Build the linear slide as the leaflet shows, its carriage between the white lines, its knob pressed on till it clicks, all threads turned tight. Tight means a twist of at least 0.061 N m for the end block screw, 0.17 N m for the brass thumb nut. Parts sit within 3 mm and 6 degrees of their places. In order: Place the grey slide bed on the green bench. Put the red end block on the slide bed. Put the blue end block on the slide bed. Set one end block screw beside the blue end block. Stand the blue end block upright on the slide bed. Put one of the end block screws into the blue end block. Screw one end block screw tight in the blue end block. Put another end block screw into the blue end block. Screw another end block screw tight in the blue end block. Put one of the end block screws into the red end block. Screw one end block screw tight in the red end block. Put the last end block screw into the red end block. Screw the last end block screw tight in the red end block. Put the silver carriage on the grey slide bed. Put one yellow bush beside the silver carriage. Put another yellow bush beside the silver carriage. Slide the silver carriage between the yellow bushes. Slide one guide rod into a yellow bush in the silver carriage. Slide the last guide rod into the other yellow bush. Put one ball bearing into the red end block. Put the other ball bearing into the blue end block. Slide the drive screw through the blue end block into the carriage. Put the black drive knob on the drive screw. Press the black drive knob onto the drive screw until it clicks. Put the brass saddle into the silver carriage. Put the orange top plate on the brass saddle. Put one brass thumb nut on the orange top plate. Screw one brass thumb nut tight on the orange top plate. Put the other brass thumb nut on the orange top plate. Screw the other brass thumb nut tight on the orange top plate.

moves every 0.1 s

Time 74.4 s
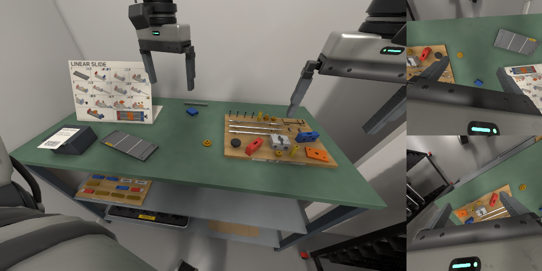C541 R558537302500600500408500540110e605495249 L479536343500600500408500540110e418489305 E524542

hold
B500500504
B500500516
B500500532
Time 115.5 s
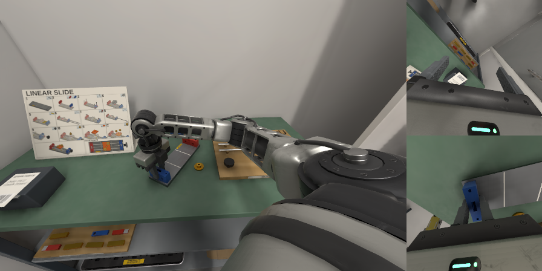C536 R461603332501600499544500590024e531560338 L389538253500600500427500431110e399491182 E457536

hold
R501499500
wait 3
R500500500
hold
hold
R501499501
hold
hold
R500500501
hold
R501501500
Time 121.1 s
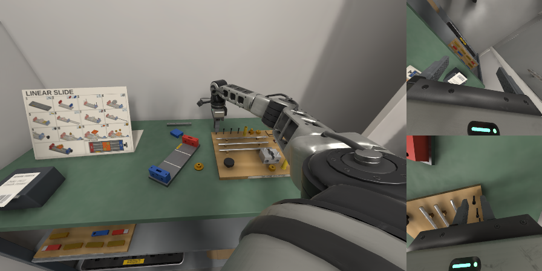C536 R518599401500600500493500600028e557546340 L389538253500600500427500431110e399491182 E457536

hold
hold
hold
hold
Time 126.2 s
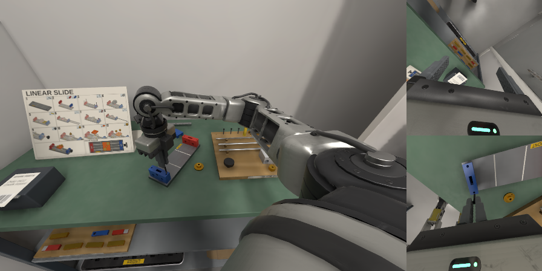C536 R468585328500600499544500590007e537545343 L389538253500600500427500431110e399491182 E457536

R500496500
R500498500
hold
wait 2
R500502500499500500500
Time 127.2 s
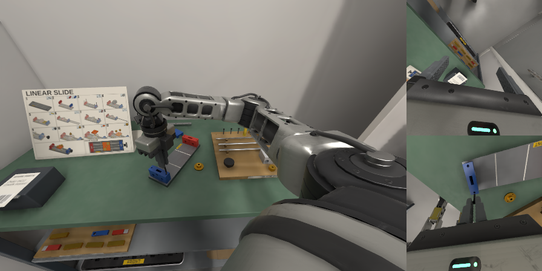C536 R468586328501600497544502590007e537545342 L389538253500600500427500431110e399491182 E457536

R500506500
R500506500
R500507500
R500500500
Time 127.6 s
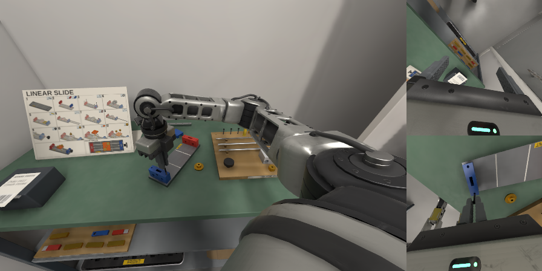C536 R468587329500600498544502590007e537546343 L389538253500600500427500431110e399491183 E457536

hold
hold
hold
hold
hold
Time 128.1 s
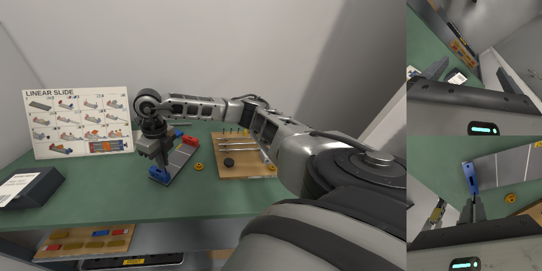C536 R468587328501600497544502590007e537546342 L389538253500600500427500431110e399491182 E457536

R500498500
R500495500
R500493500
R500494500
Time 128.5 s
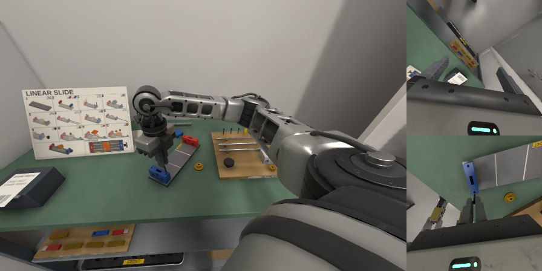C536 R468585328501600497544502590007e537545342 L389538253500600500427500431110e399491182 E457536

R500496500
hold
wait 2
R500501500
R500503500499500500500
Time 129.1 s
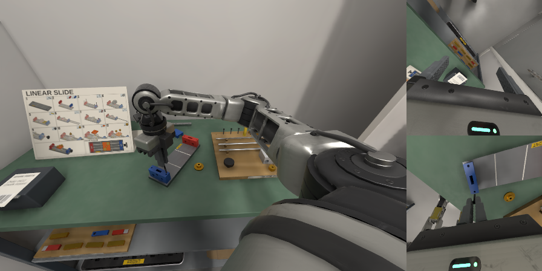C536 R468585328501600497544502590007e537545343 L389538253500600500427500431110e399491182 E457536

R500505500
R500505500499500499500
R500505500
R500505499
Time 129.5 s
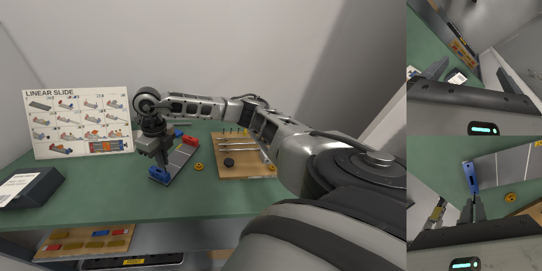C536 R468587328502600496544503590007e537546342 L389538253500600500427500431110e399491182 E457536

R500505500
R500506500
R500500500
hold
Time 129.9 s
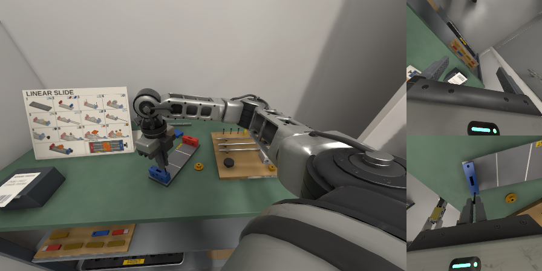C536 R468587328502600496544503590007e537546342 L389538253500600500427500431110e399491182 E457536

hold
hold
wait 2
R500497500
R500495500
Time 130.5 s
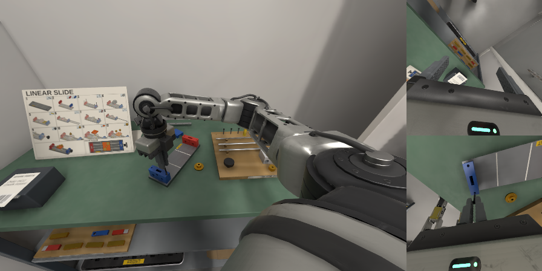C536 R468587328502600496544503590007e537546342 L389538253500600500427500431110e399491182 E457536

R500493500
R500494500
R500496500
hold
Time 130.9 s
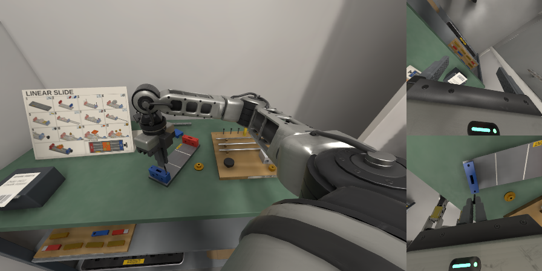C536 R468585328502600496544503590007e537545342 L389538253500600500427500431110e399491182 E457536

hold
hold
R500501500499500500500
R500503500498500500500
R500505500498500499500
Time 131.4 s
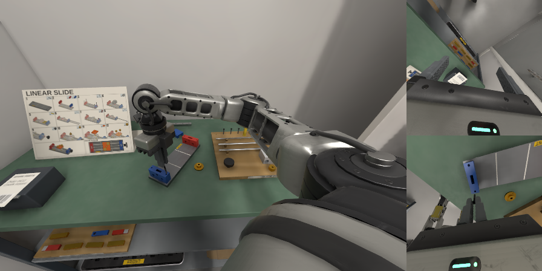C536 R468585328502600494544504590007e537545342 L389538253500600500427500431110e399491182 E457536

R500505501
R500505500
R500505500
R500506500
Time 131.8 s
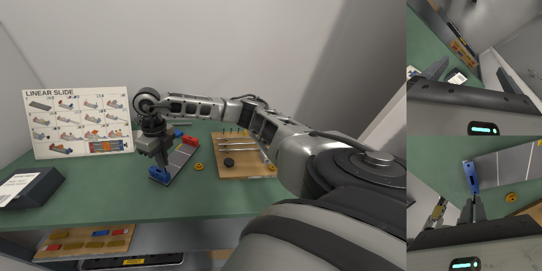C536 R468587328503600494544505590007e536546342 L389538253500600500427500431110e399491182 E457536

R500506500
R500500500
hold
hold
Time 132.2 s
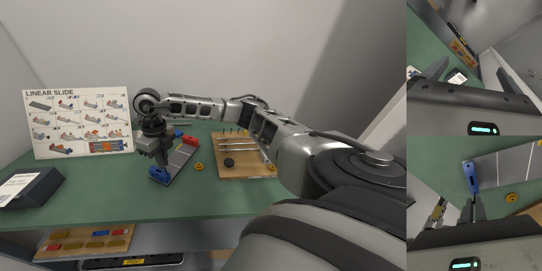C536 R468587328503600494544505590007e537546342 L389539253500600500427500431110e399491182 E457536

hold
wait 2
R500497500
R500495500
R500494500
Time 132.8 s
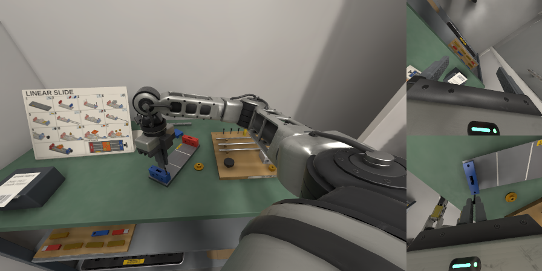C536 R468586328503600494544505590007e536546342 L389538253500600500427500431110e399491182 E457536

R500494500
R500496500
hold
hold
R500501500
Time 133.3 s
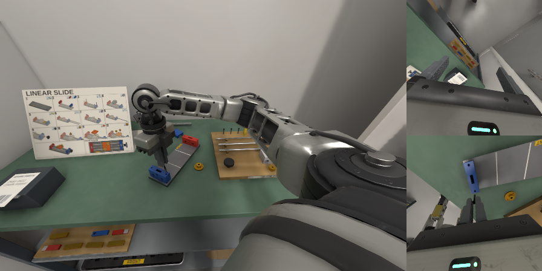C536 R468585328503600493544505590007e536545342 L389538253500600500427500431110e399491182 E457536

R501503499499499499500
R501504499
R501505499499500499500
R501505500
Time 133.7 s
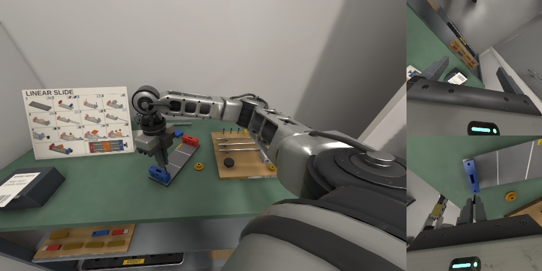C536 R468586328504600492543505590007e536546342 L389538253500600500427500431110e399491182 E457536

R500505500
R500506500
R500506500
R500505500
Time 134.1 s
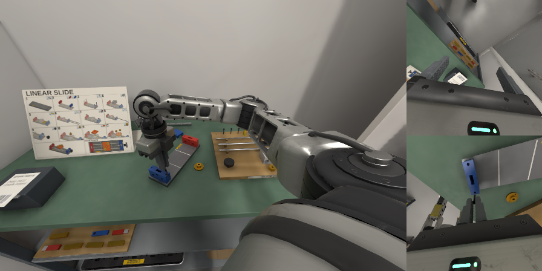C536 R468589328504600492543505590007e536547342 L389538253500600500427500431110e399491182 E457536

R500505500
R500506500
R500506500
R500506500
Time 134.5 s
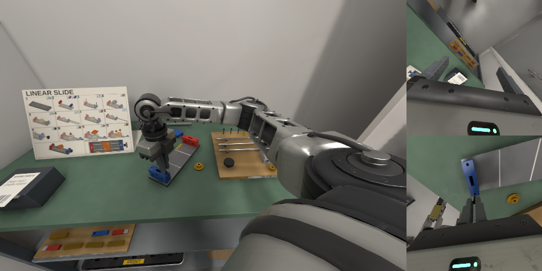C536 R468591328504600492543505590007e537548342 L389538253500600500427500431110e399491182 E457536

R500506500
R500506500
R499505500
R499505500
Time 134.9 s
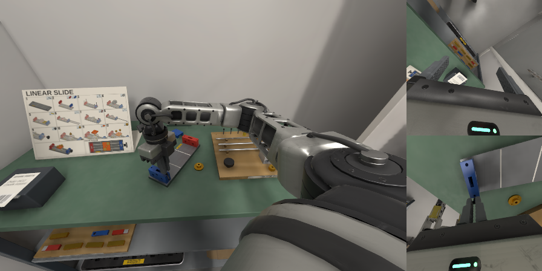C536 R468594328504600492544505590007e537549342 L389538253500600500427500431110e399491182 E457536

R499506501
R500506501
R500506500
R499506500
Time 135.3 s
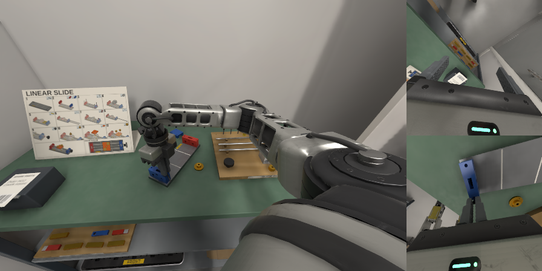C536 R468596328504600492543505590007e537550342 L389538253500600500427500431110e399491182 E457536

R499507501
R499505501
R499498500
hold
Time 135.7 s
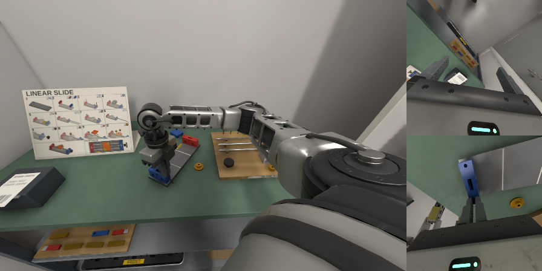C536 R468597328504600492543505590007e537550342 L389538253500600500427500431110e399491182 E457536

hold
hold
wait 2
R500500501500500500510
R500500501500500500509
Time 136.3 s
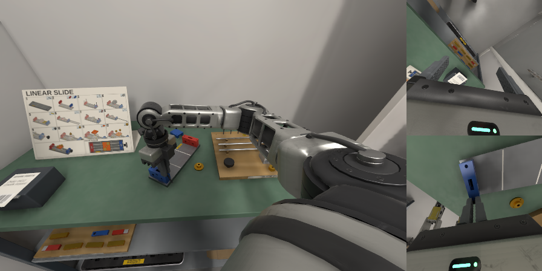C536 R468597328504600492543505590012e537550342 L389538253500600500427500431110e399491182 E457536

hold
hold
hold
hold
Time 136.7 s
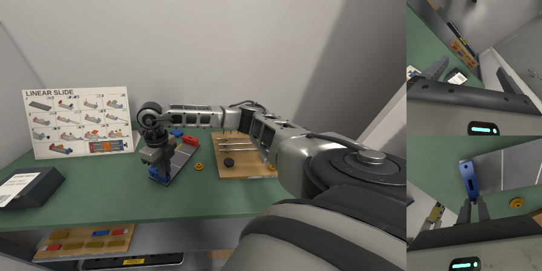C536 R468597328504600492543505590016e537550342 L389538253500600500427500431110e399491182 E457536

R500502500504500502500
R500504500508500504500
R500503500506500503500
hold
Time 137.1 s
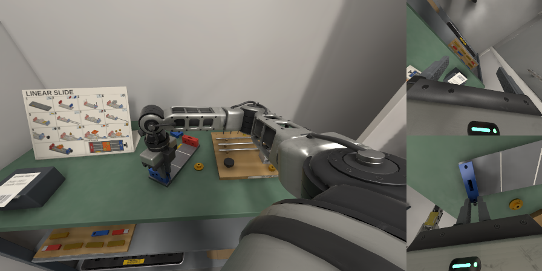C536 R468598328500600500543500590016e538550342 L389538253500600500427500431110e399491182 E457536

hold
R500500501500476500500
R500500501500451500500
R500500500500442500500
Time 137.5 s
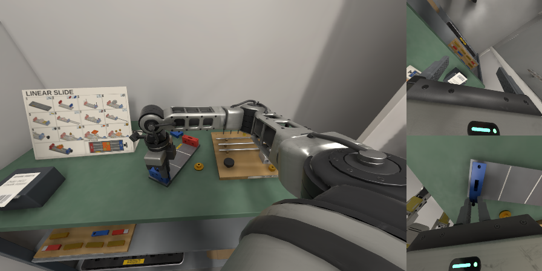C536 R468598328500600500498500600016e538549342 L389538253500600500427500431110e399491182 E457536

R500500500500441500500
R500500500500441500500
R500500500500441500500
R500500500500441500500
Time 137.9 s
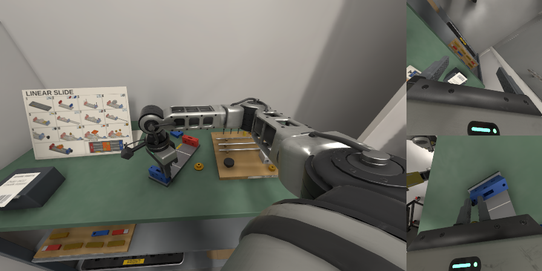C536 R468598328501600500421500561017e538548342 L389538253500600500427500431110e399491182 E457536

R500500500500441500500
R499501501500441501500
R498501502500441501500
R497500502500441500500
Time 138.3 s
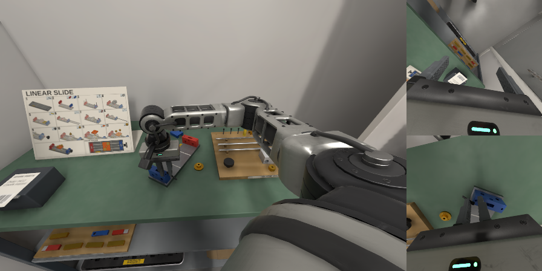C536 R469598328501600500401501488017e539546342 L389538253500600500427500431110e399491182 E457536

R498500501500445500483
R499501499500466500500
R500500500500488500500
R500500500
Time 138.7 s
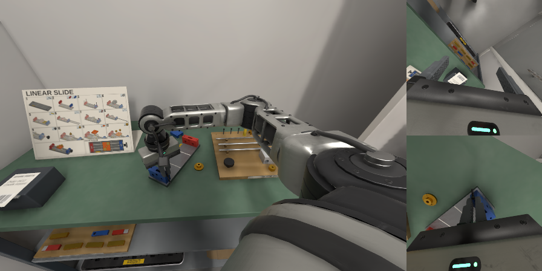C536 R468598328501600500421501439007e538546342 L389538253500600500427500431110e399491182 E457536

R500500500500504500500
R500500500500525500500
R500500500500546500500e500500500
R500500500500555501500
